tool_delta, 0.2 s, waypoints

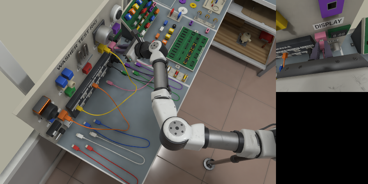R -9 905 598, -72 58 38, 47 0 88, 16. Camera 1095, 8 92 39, 100 -9 0

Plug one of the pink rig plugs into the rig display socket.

R506500510500501500484
